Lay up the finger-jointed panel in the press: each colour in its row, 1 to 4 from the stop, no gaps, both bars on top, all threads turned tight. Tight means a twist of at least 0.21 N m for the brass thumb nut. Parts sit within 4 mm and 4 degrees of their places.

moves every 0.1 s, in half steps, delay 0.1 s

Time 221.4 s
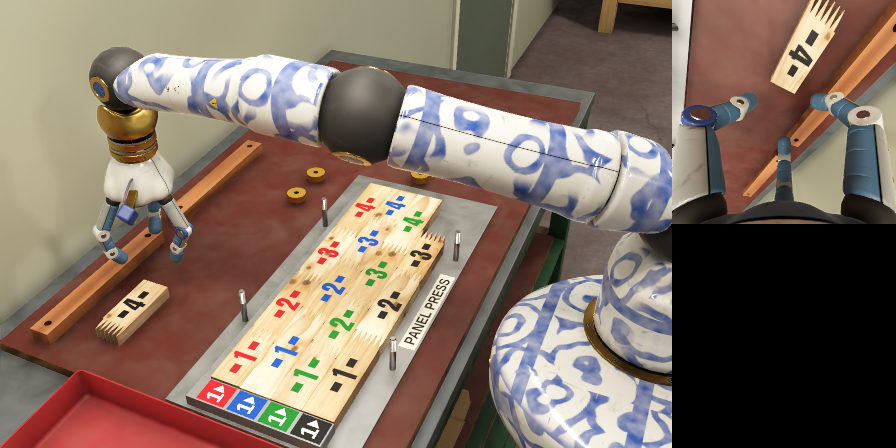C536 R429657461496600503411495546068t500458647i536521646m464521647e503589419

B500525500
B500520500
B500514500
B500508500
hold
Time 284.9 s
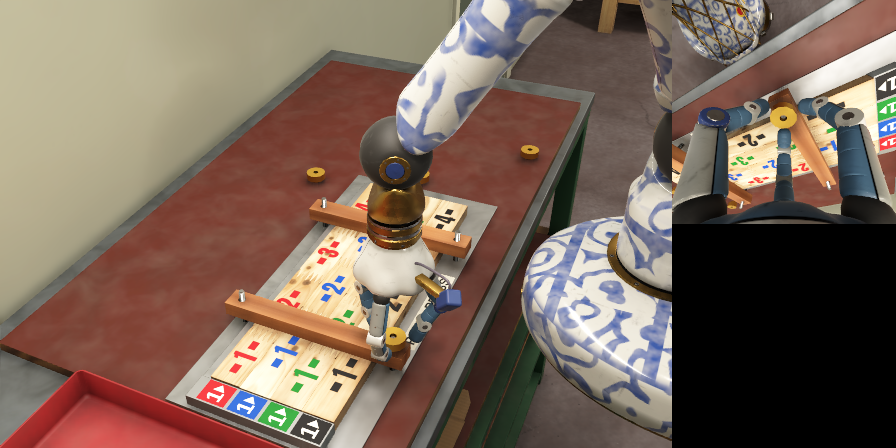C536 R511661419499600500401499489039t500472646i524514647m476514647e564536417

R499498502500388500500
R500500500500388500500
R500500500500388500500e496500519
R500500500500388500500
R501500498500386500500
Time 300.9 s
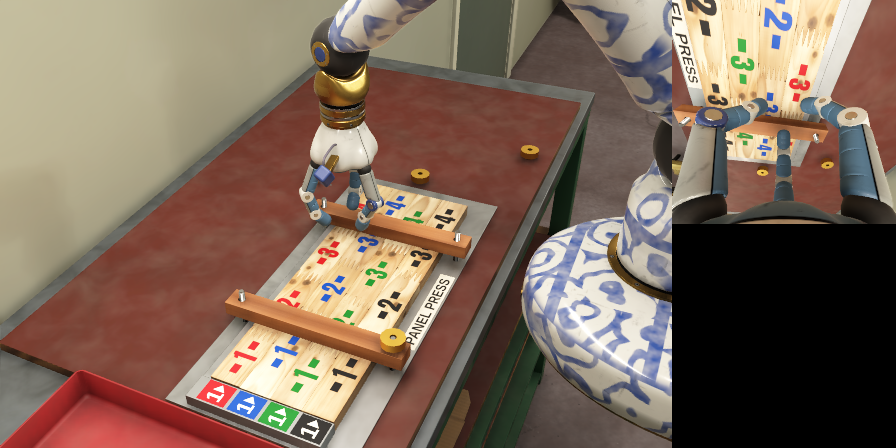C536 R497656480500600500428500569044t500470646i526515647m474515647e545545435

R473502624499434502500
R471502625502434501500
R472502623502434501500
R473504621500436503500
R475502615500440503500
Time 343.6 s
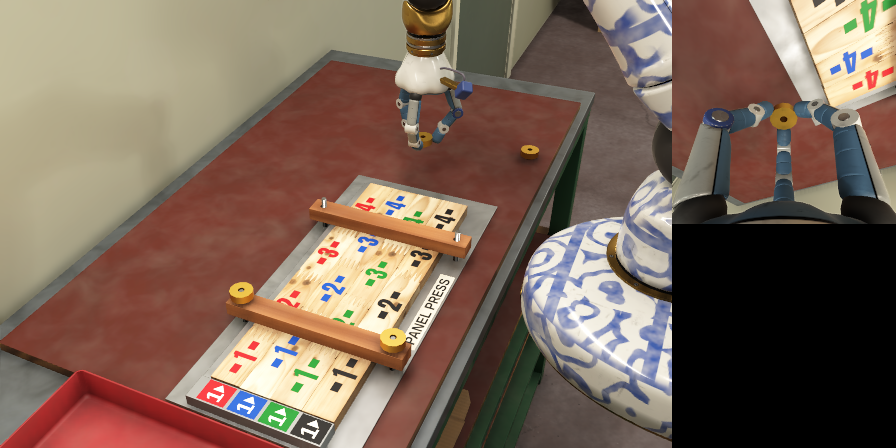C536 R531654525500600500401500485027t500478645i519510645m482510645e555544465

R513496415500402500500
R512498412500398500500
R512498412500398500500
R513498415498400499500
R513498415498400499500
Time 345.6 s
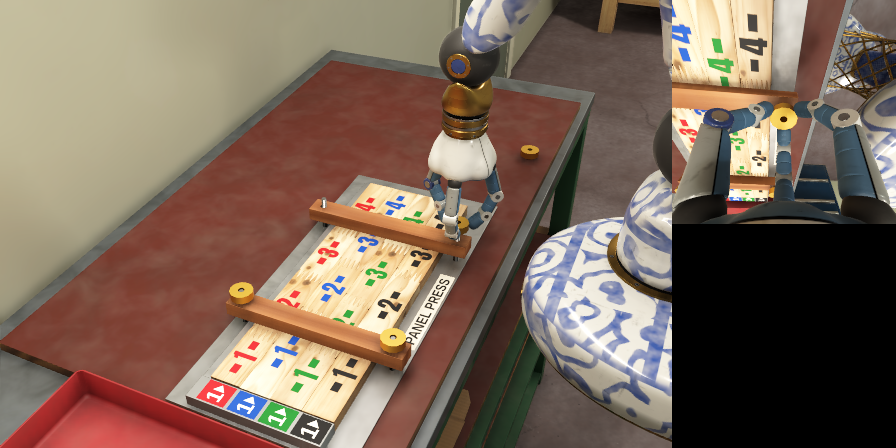C536 R538659472500600500562500422027t500478645i519510645m482510645e577529449

hold
hold
R500508500500546500500
R500514500500592500500
R500510500500612500500
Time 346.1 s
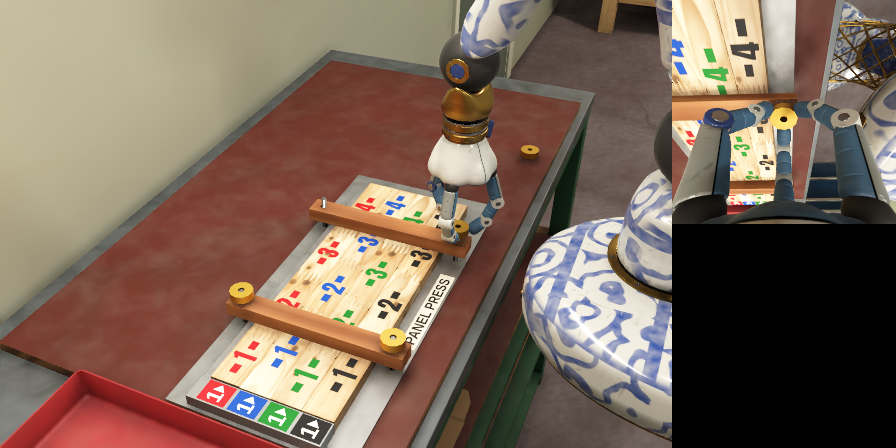C536 R538661472500600500544500410027t500478645i519510645m482510645e575530448

R499502502502614501500t500505498m507494497
R499502502500614500500
R500502500500614500500
R500502500500614500500e486502482
R500502500500614500500
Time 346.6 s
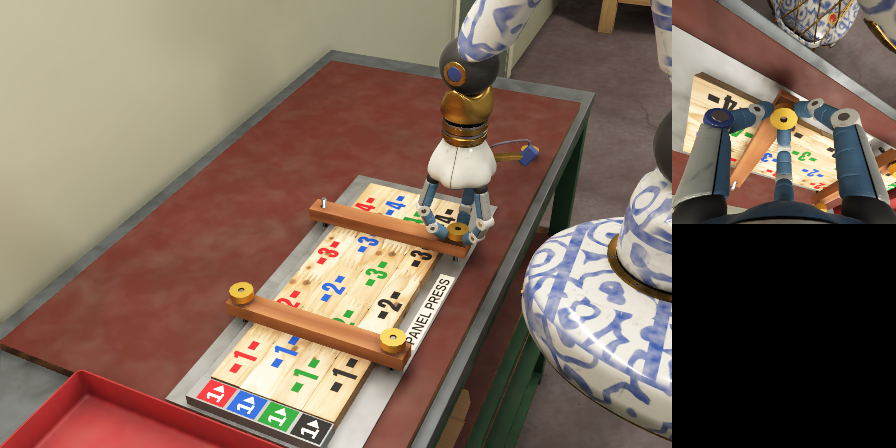C536 R538662472500600500446500416027t500478645i519510645m482510645e573530446

R500502500500612500500
R500502500500612500500
R500502500500614500500
R500502500500614500500
R500502500500614500500e483506475
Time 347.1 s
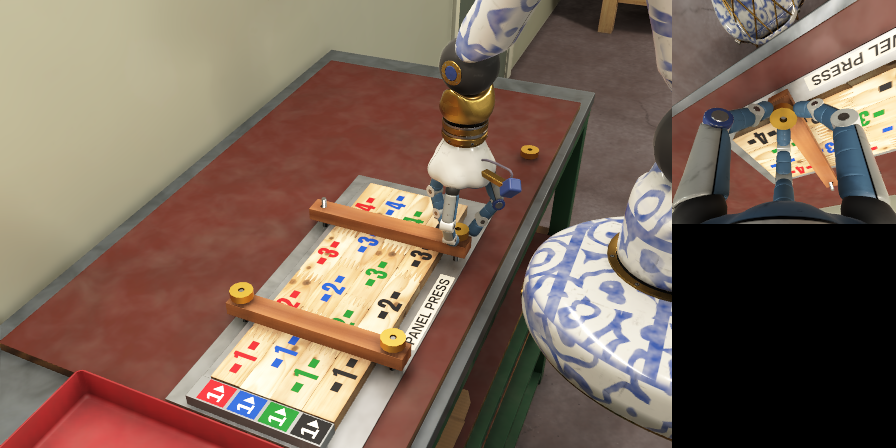C536 R537662473499600500400499502027t500478645i519510645m482510645e570531441

R500502500500614500500
R500502500500614500500
R500502500500612500500
R501502498500612500500e481510469
R501502498500614500500
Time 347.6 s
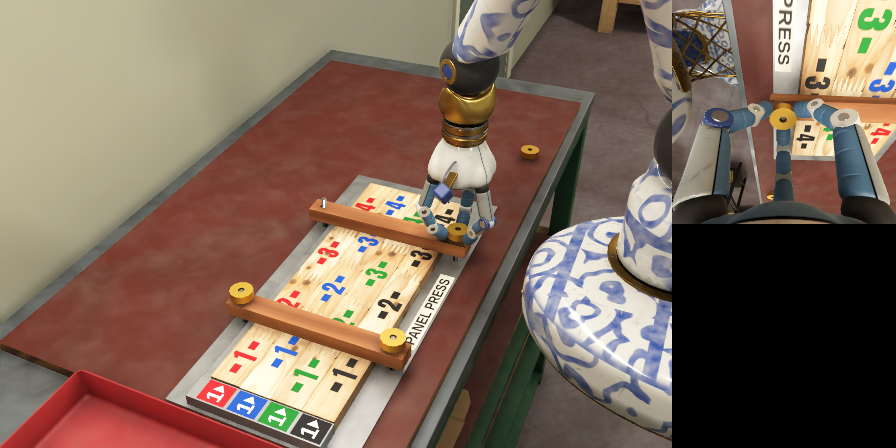C536 R538662473500600500450499586027t500477645i518510645m482510645e566532435

R501502498500614500500
R500502500500614500500e476518462
R498502499500614500500
R498502499500614500500
R498502499500612500500e469526455
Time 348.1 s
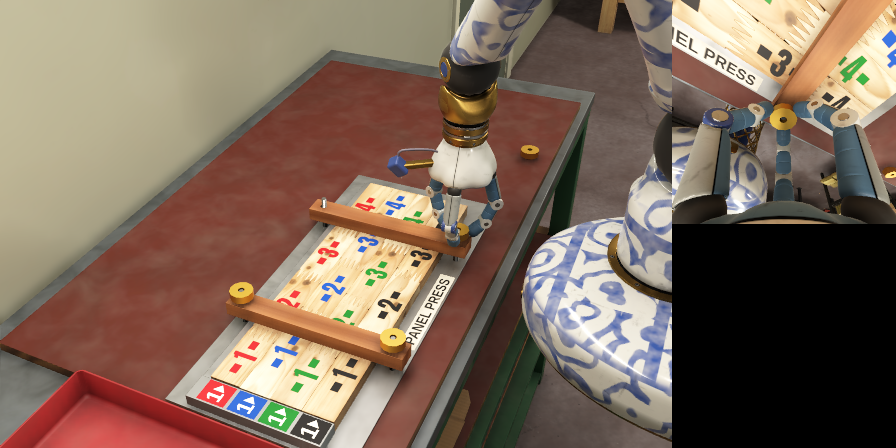C536 R538662473500600500548500588027t500478645i518510645m481510645e560536426

R498502499500612500500
R498502499500614500500
R498502499500614500500e466538452
R498502499500614500500
R498502499500614500500
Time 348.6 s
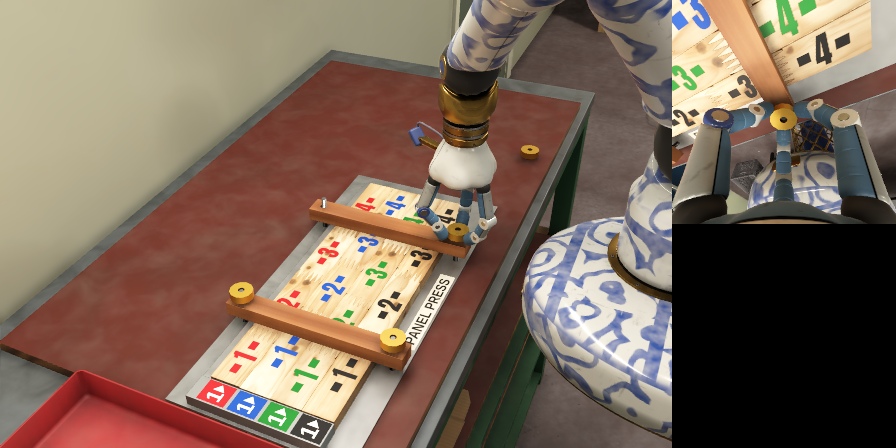C536 R538662473500600501600500505027t500478645i518510645m482510645e553544414

R500502500500614500500
R497502500500606500500
R497502500500568500500m507493496
hold
R499502502500504500500
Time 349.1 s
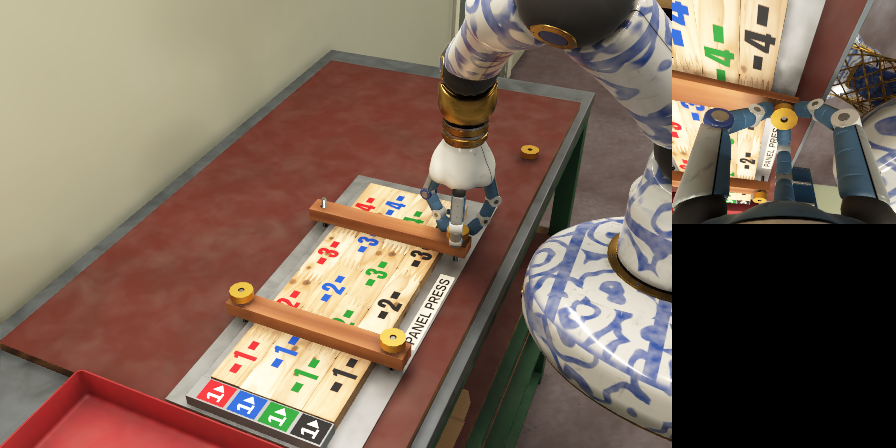C536 R538662472500600501572501431027t500478645i519511645m482510645e546553405

hold
Rt500504499i494496498m505495498
Rt500501499i498499499m502498499
Rt500499500i501500500m499500500
Rt500499500i501501500m499500500
R500502500t500498500i501501500m498500500
Rm499500500
R500500500500492500500t500499500i501500500e498502499
R500496500500454500500e510486510
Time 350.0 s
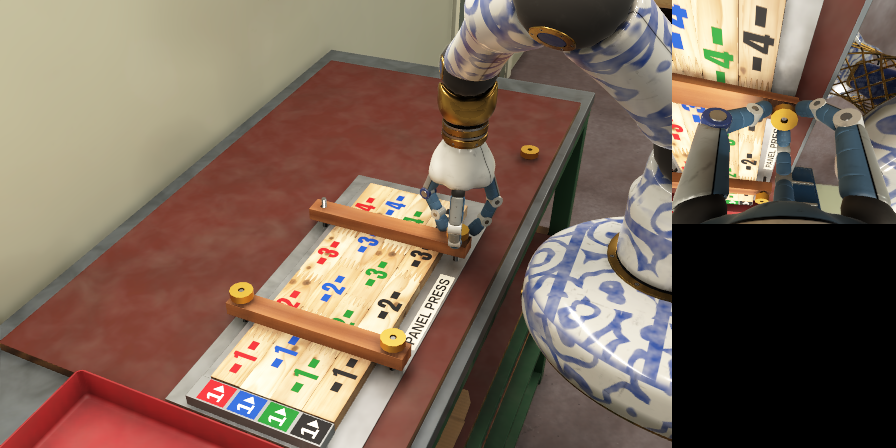C536 R537662473500600501572501430032t500476645i520512645m480511646e546553405

R500494500500412500500
R500494500500392500500
R500498500500388500500t500499500i501500500m498501500
R500500500500386500500t500498501i501501501m498502501
R502498501500386500500e530464544
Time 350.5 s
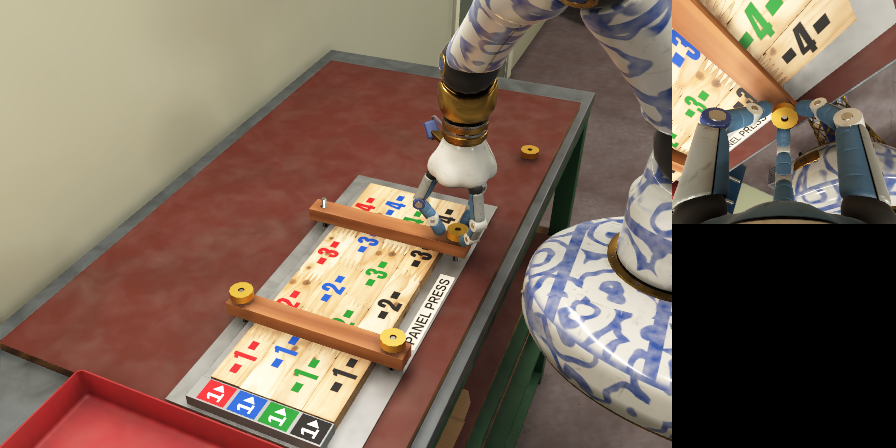C536 R537661472499600501600501495033t500475645i521512645m479511646e552546412

R502498501500388500500i502501501m498502501
R500500500500388500500t500499500
R500500500500388500500t500499500i501501500
R500500500500386500500
R500498500500386500500
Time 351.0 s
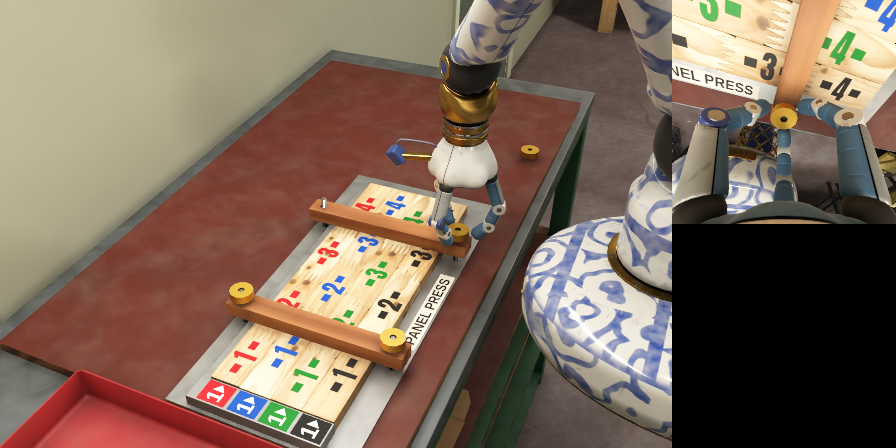C536 R538661473499600501557500582038t500473646i523513646m477514647e560537424

R500498500500388500500e522486534
R500500500500388500500
R500500500500388500500
R499500502500388500500
R500500500498388499500
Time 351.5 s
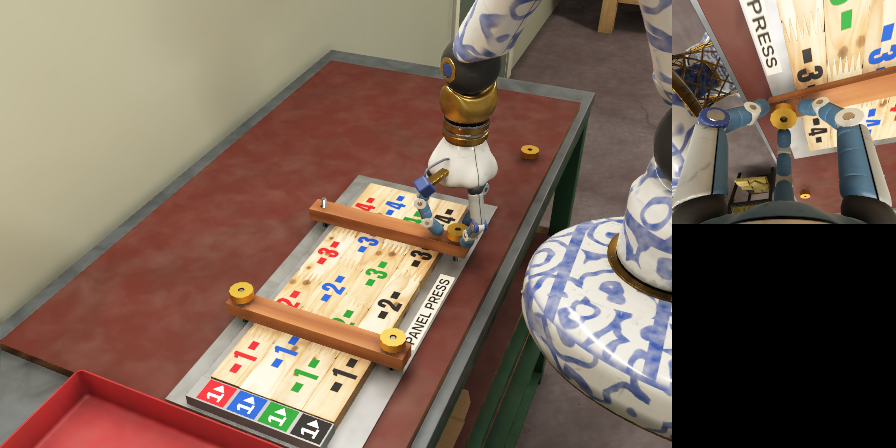C536 R538661473499600501459499591039t500473646i523514646m477514647e566532433

R500500500500388500500
R500498500500388500500
R500498500500388500500
R498500499500386500500
R500500500500386500500e506498512
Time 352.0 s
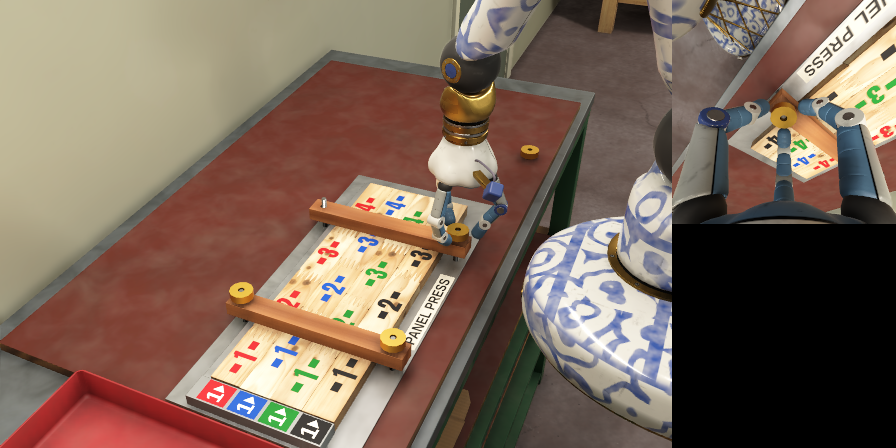C536 R538661473499600500401499513039t500473646i523514646m477514647e570531440

R502500501500388500500
R500500500500388500500
R500500500500388500500
R500500500500388500500
R501500498500386500500
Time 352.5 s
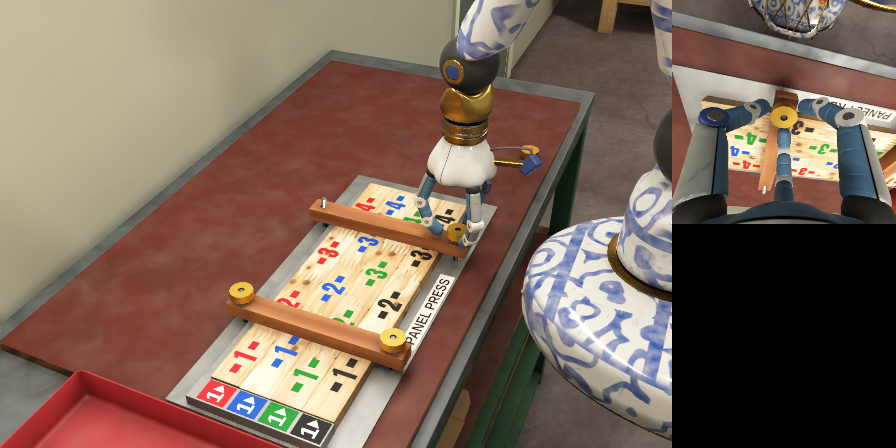C536 R537661473499600500437500422039t500473646i523514646m477514647e572530444

R500500500500386500500
R500500500500388500500
R500502500500388500500
R501504498500394500500
R502504501500432500500
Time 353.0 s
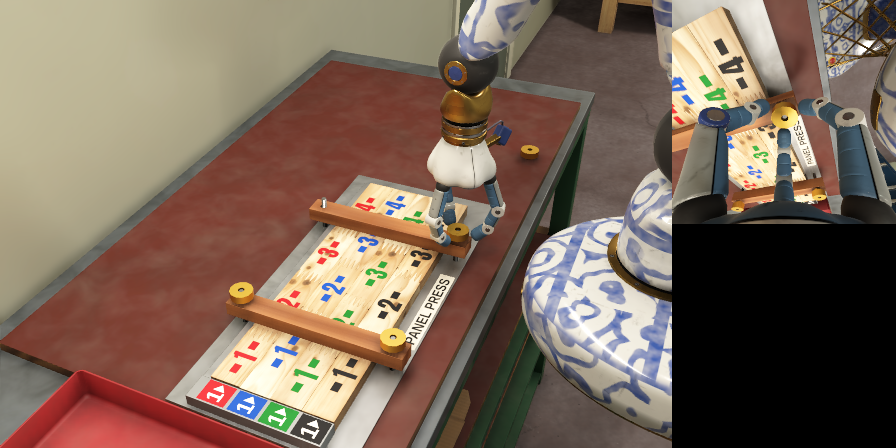C536 R537661472500600500534500406039t500473646i523514646m476514647e574530448

hold
R500500500
hold
Rt500502500i498499500m503498500
Rt500504500i496498500m504497500
Rm505497500
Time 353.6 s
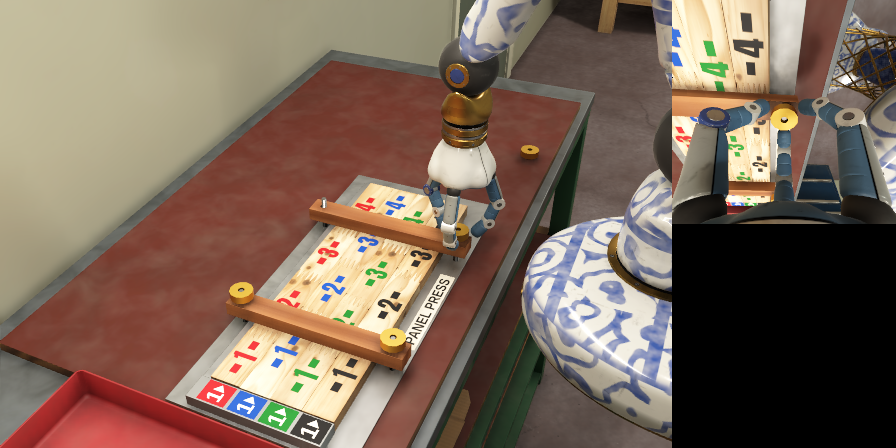C536 R538662472500600500560500420038t500473646i523514646m477513647e574530450

Rt500504501i496498501m505497500
Rt500504501i496498501
Rt500499500i499499499m502499499
Rt500504497i493496496m508496496
Rt500509495i487492493m514492493
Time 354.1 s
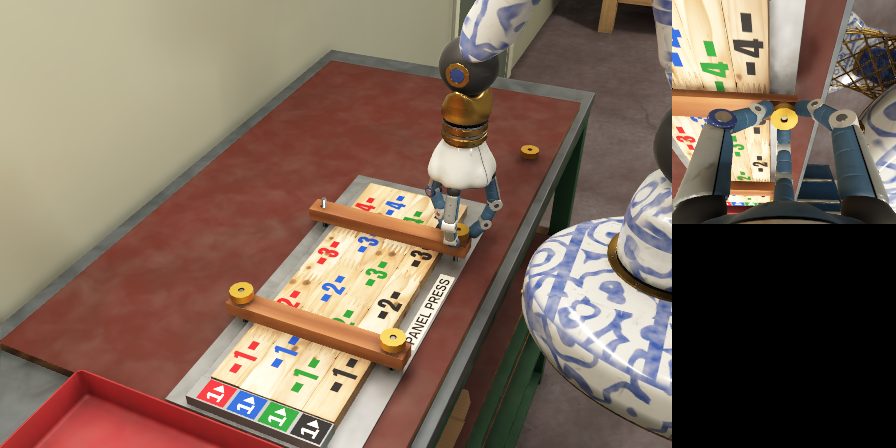C536 R538662472500600500560500420029t500477647i519511647m481511647e574530450

R500500500500506500500t500513494i483490491m518490490
R500498500502544501500i483490491m518490490e497500488
R500498500502586501500
R500498500500610500500t500513494i482490490m518489489
R500498500500614500500t500514494i480490489m519489489
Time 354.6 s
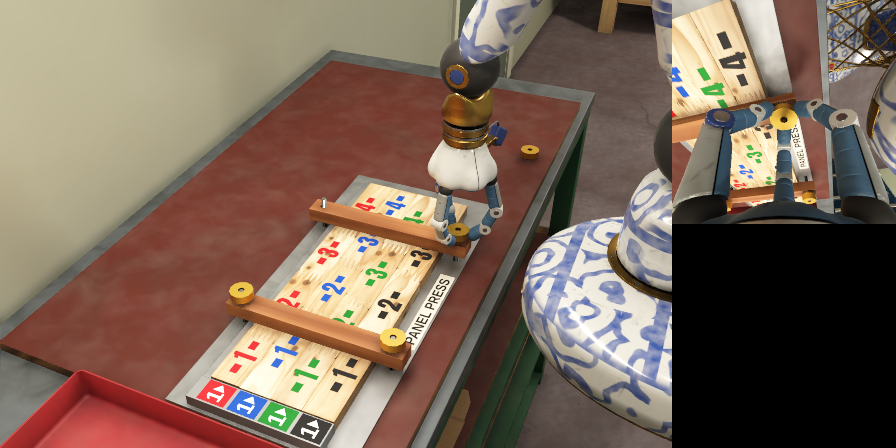C536 R538662472499600501523501403025t500479645i519510646m483510646e573530448

R500498500500614500500
R500498500500614500500
R500498500500614500500e491502481
R500498500500612500500
R500498500500612500500
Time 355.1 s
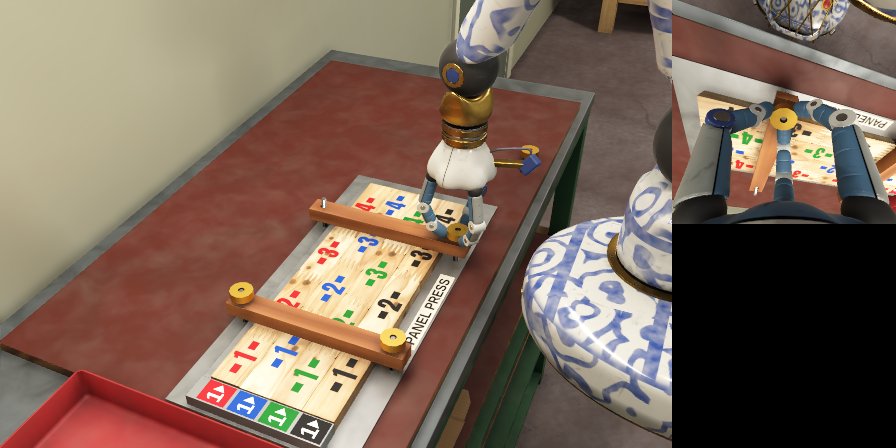C536 R537662472500600500429500430025t500479646i518510646m483510646e571531444

R500498500500614500500
R500498500500614500500e489504477
R501498498500614500500
R501498498500612500500
R501498498500612500500i481491490
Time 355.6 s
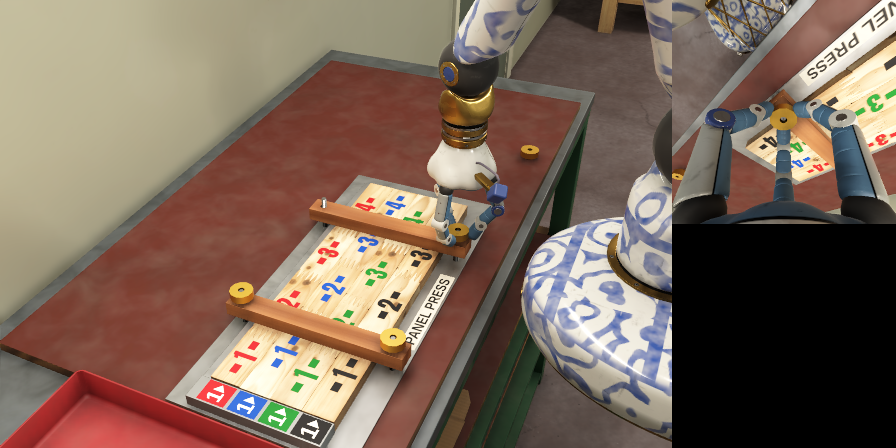C536 R538662473500600500403500525025t500479646i518510646m482509646e568532439

R500498500500614500500e485506474
R500498500500614500500
R500498497500614500500
R500498497502612501500e482510464
R500498500500612500500
